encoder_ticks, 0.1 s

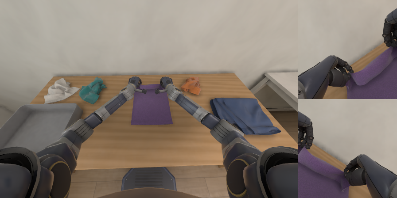R joints 31 48 -77 68 -10 -28 68, 705 -106 862, 53 15 -83, 84 7 54, 0, tips 17 49 121, 20 61 127, 3 55 125, -12 50 122, -27 51 109. L joints 25 47 -72 64 -13 -28 67, 711 81 859, 53 -15 -83, -84 7 -54, 0, tips 16 -47 122, 30 -54 125, 4 -56 126, -12 -49 122, -27 -51 109. Torso joints 573. Base. Head 0 52. Camera 110 0 1427, 62 0 -79, 0 -100 0
2400,2597,1169,2819,1929,1735,2826,0,17,49,121,20,61,127,3,55,125,-12,50,122,-27,51,109,2328,2579,1234,2782,1902,1726,2813,0,16,-47,122,30,-54,125,4,-56,126,-12,-49,122,-27,-51,109,573,0,0,2048,2047,2636

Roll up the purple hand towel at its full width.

2406,2578,1171,2823,1909,1739,2828,0,20,74,106,20,36,116,5,45,120,-12,50,122,-27,51,109,2333,2562,1236,2788,1884,1728,2816,0,20,-75,106,19,-36,117,5,-44,119,-12,-49,122,-27,-51,109,573,0,0,2048,2048,2636
